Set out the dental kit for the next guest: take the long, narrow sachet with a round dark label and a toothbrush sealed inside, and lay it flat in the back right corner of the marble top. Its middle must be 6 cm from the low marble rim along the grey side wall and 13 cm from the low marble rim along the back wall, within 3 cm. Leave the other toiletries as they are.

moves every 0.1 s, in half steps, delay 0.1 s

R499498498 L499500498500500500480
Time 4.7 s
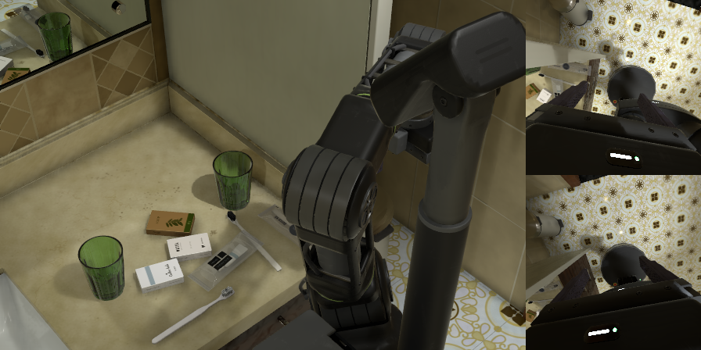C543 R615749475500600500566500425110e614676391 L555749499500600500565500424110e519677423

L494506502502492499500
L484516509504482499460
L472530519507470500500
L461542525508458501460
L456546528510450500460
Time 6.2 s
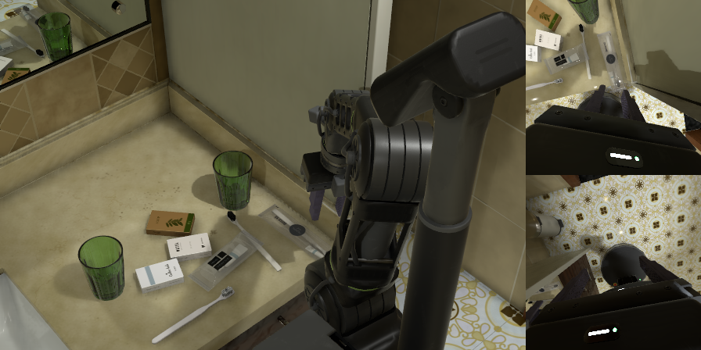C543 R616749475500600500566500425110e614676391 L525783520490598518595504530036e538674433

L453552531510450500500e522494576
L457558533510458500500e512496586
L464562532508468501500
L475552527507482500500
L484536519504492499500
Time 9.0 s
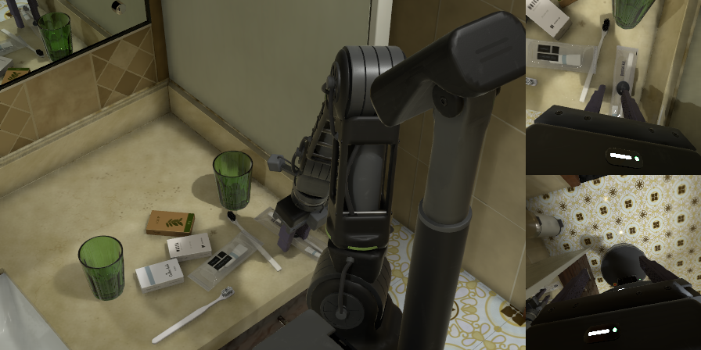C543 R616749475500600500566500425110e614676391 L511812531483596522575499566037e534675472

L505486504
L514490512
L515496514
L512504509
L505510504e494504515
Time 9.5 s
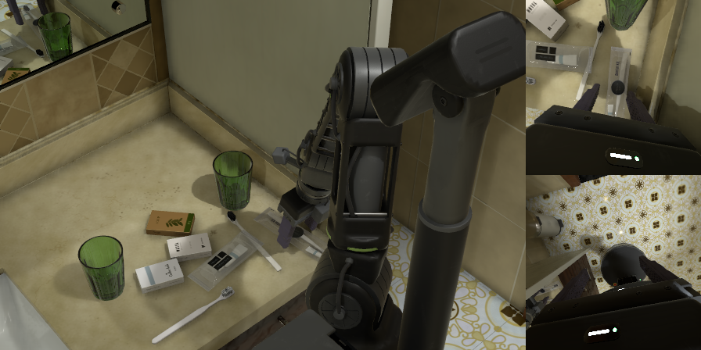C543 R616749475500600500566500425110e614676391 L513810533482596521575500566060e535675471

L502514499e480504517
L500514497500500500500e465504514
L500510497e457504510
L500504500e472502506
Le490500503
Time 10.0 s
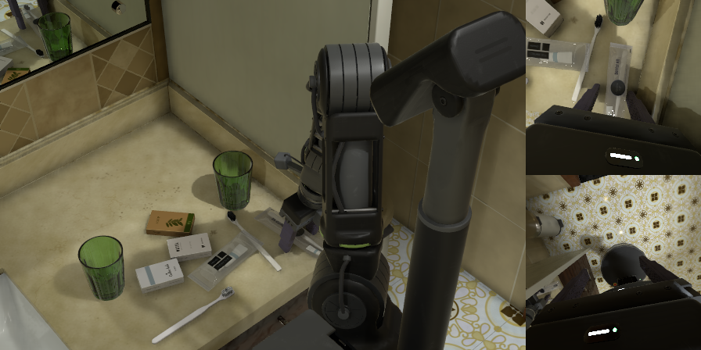C543 R616749475500600500566500425110e614676391 L514813534482596521575500566059e529676475

hold
hold
L500498497500500500460
L500498497500500500460
L500498497500502500460
L500498497500502500460
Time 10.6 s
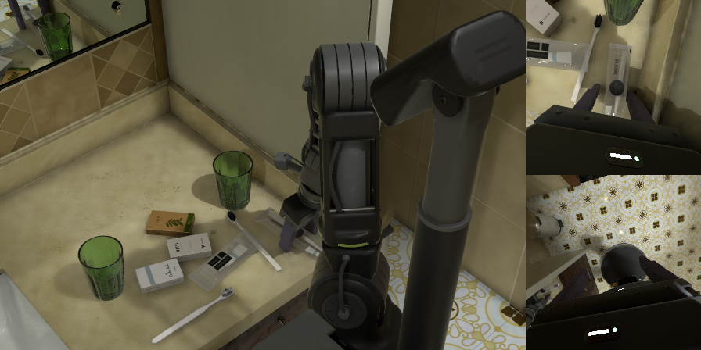C543 R616749475500600500566500425110e614676391 L514814534482596521575500566057e527676475

L500500497500500500465
hold
hold
hold
L499498498
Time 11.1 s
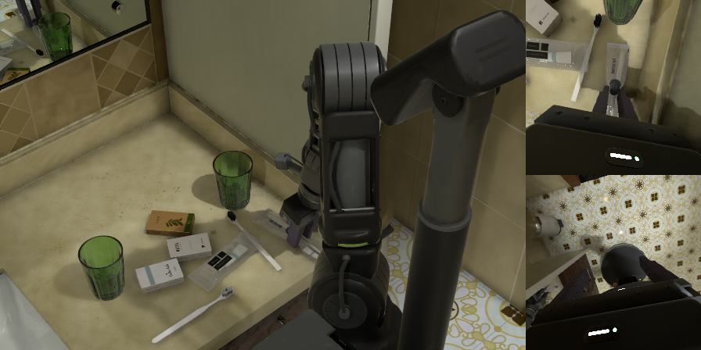C543 R616749475500600500566500425110e614676391 L514814534482596521576500565016e527676475

hold
L500496497500500500497
L500482497
L498466494
L498448494
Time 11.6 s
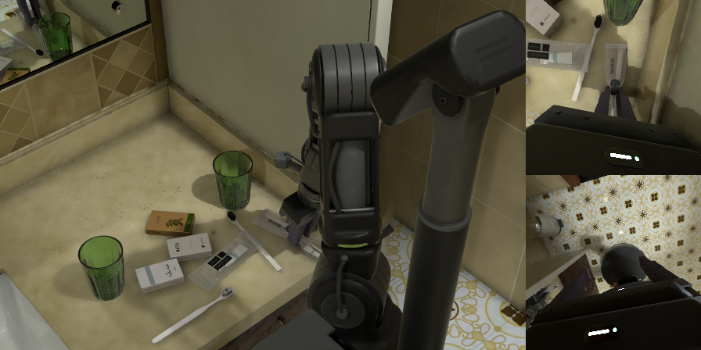C543 R616749475500600500566500425110e614676391 L514812534482596520576500565015e527675474

L498438494
L501446494
L501464494
L499482496
hold
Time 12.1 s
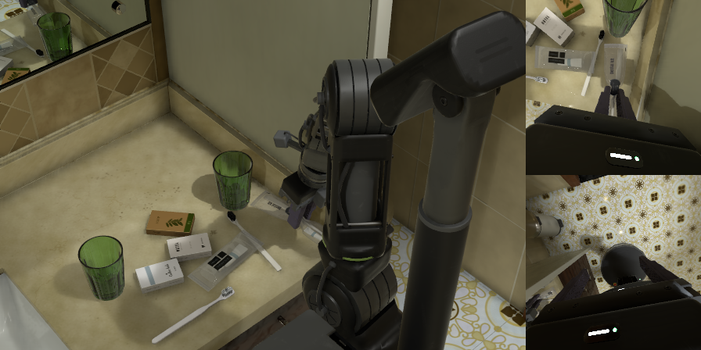C543 R616749475500600500566500425110e614676391 L514799532482596521576500565015e531672460

hold
L500498500
hold
hold
hold
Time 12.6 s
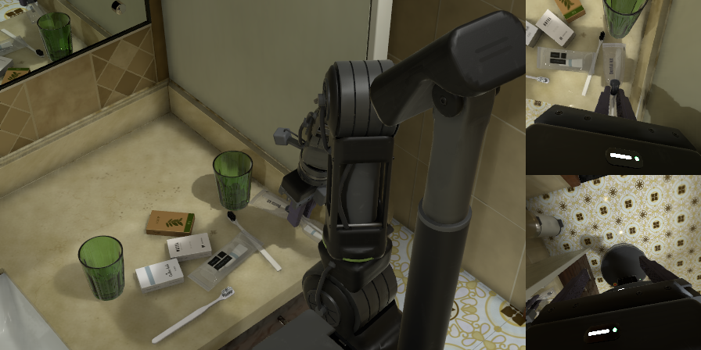C543 R616749475500600500566500425110e614676391 L514799533482596520576500565015e531672460

hold
hold
hold
hold
hold
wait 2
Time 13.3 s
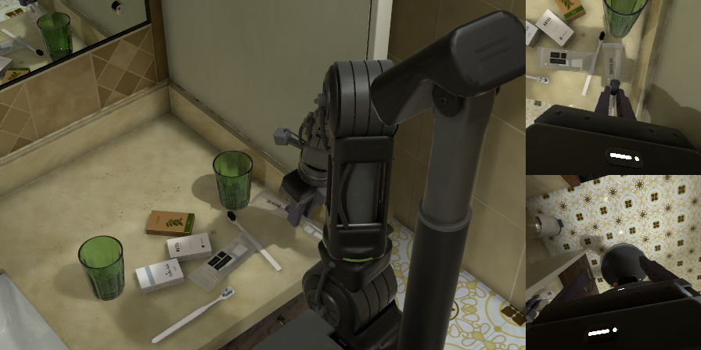C543 R616749475500600500566500425110e614676391 L514799533482596520576500565015e531672460

hold
hold
hold
hold
hold
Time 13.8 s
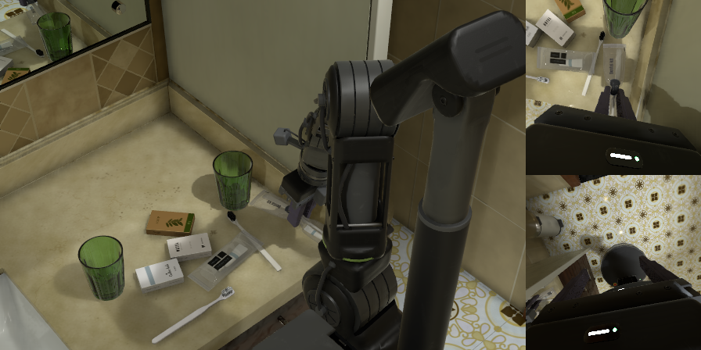C543 R616749475500600500566500425110e614676391 L514799533482596520576500565015e531672460

hold
hold
hold
hold
hold
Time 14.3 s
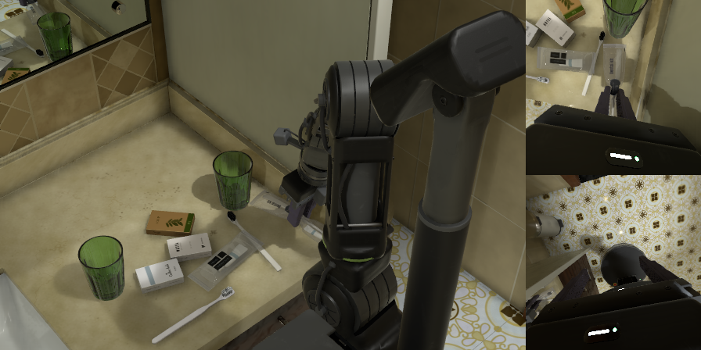C543 R616749475500600500566500425110e614676391 L514799533482596520576500565015e531672460

hold
hold
hold
hold
hold
L499480496
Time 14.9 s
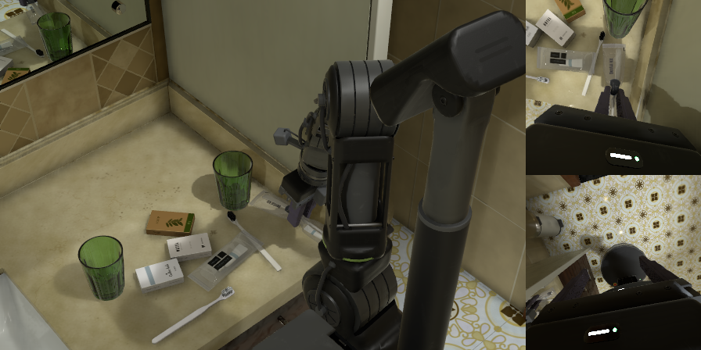C543 R616749475500600500566500425110e614676391 L514799533482596520576500565015e531672460

L498456497
L498430497
L496412498
L484406509
L468412527
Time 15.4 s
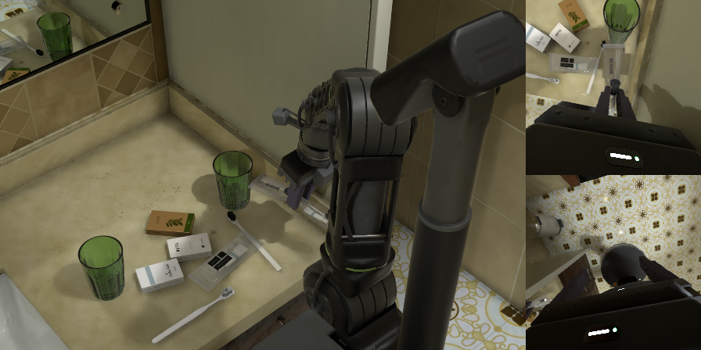C543 R616749475500600500566500425110e614676391 L513785532482596521576500565015e534671449

L447440550
L434472568501500502500
L426490578
L425496580
L425498580
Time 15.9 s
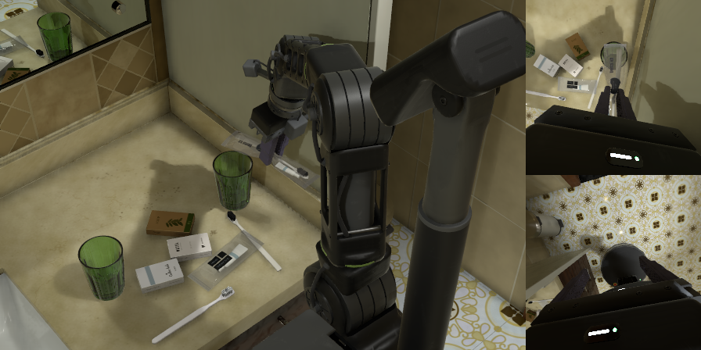C543 R616749475500600500566500425110e614676391 L499771547482596521576500565015e526672457

L426500578
L426500578
L426498578
L426498578
L426500578504500502500
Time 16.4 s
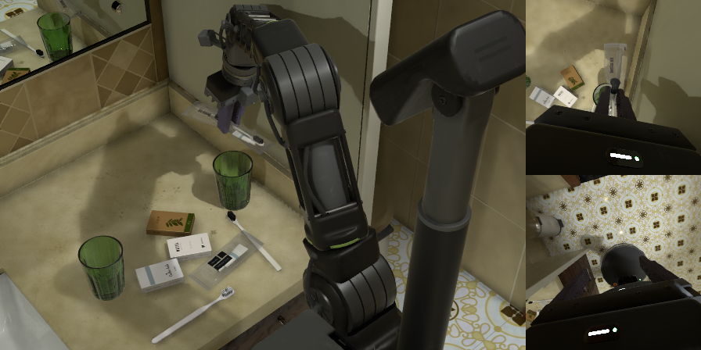C543 R615749475500600500566500425110e614676391 L479771570482596521576500565015e511679477

L426508578e444562565
L431520578e444574568
L435542570
L447562560
L464582542502500503500
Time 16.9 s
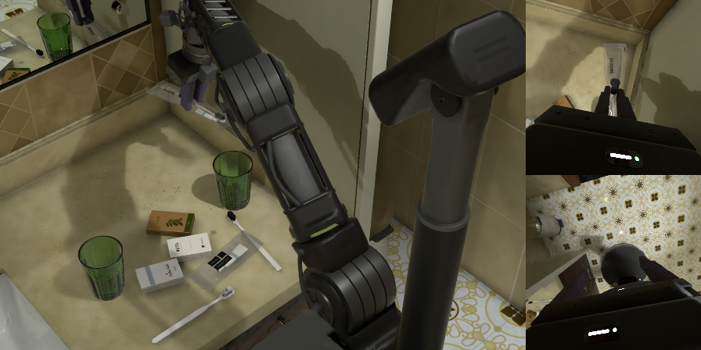C543 R615749475500600500566500425110e614676391 L460776591482596521576500565015e496698496

L482596526
L491602514
L497598510
L498582504
L498560501
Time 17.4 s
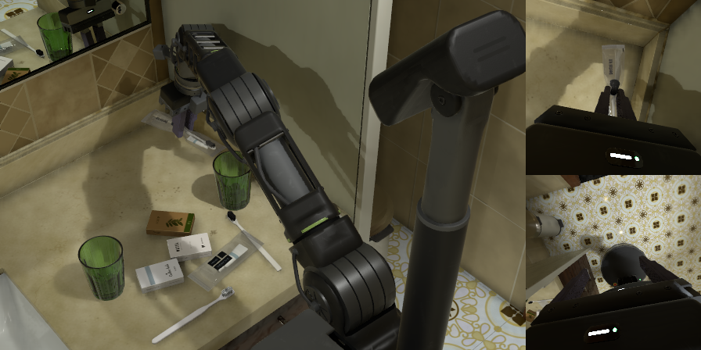C543 R616749475500600500566500425110e614676391 L454802599481596521576500565015e492713506

L500538500
L502524499
L500512497
L500502497
hold
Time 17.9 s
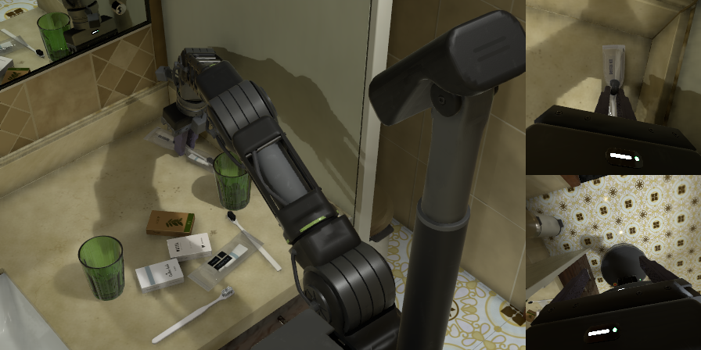C543 R616749475500600500566500425110e614676391 L454813599481596522576500565015e491718508

hold
hold
hold
L500498497500500500540
hold
hold
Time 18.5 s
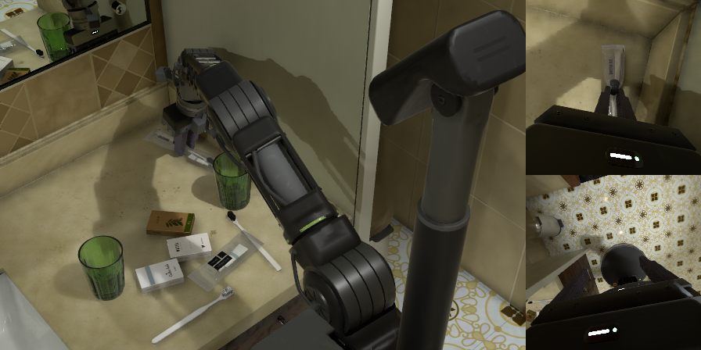C543 R616749475500600500566500425110e614676391 L454813599481596522576500565015e491718508

hold
hold
hold
hold
hold
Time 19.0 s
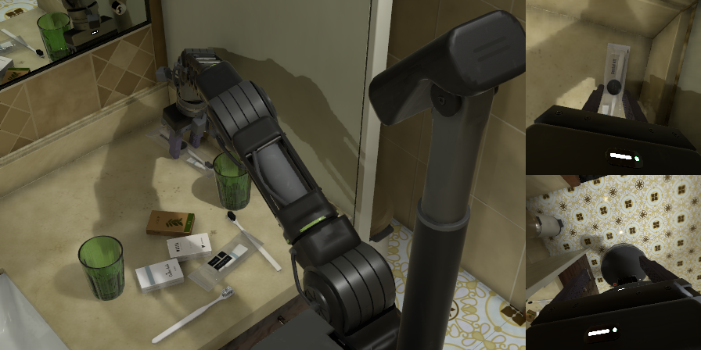C543 R616749475500600500566500425110e614676391 L454813599481596522576500565046e491718508

hold
hold
L502492499
L502478499e495496494
L502460496502500499503
L500440490
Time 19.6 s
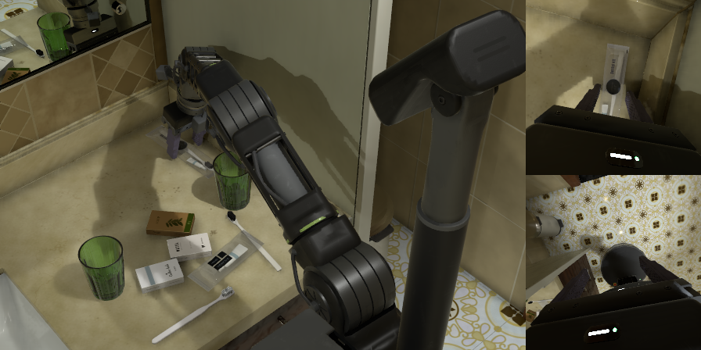C543 R616749475500600500566500425110e614676391 L455811599481596522576500565055e491717508

L504424485500500500512
L504414479
L507414472500500500513
L505422471
L505436474499500498504
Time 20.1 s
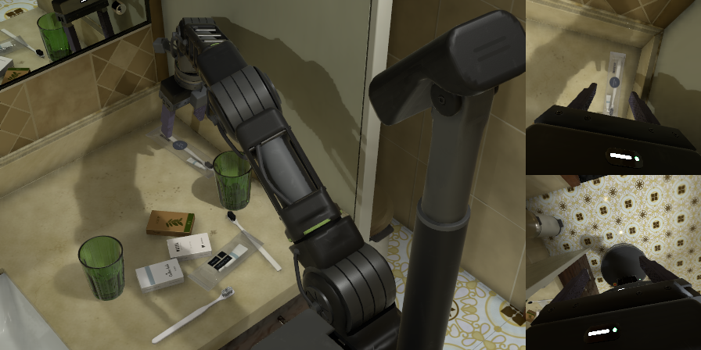C543 R616749475500600500566500425110e614676391 L455791595481595523576500565076e493705501

L504456482
L503472488
hold
hold
hold
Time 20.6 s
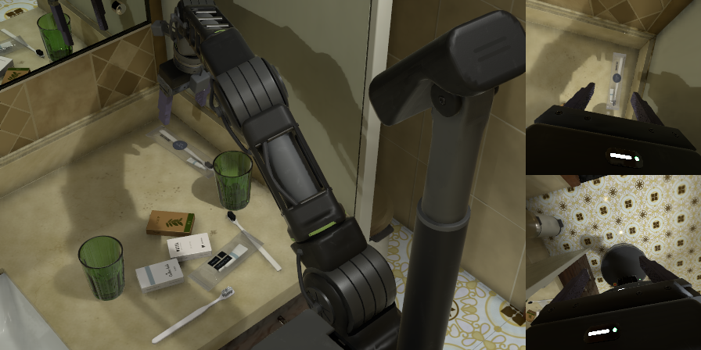C543 R616749475500600500566500425110e614676391 L456781591481596523576500565080e495699497

hold
hold
hold
hold
hold
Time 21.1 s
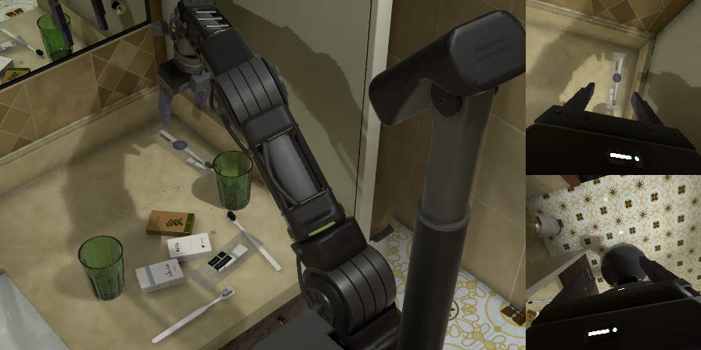C543 R616749475500600500566500425110e614676391 L456781591481596522576500565080e495699497

hold
hold
hold
hold
hold
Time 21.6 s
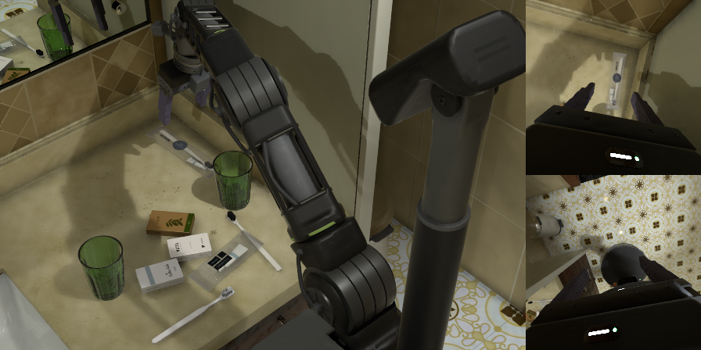C543 R616749475500600500566500425110e614676391 L456781591481596522576500565080e495699497

done
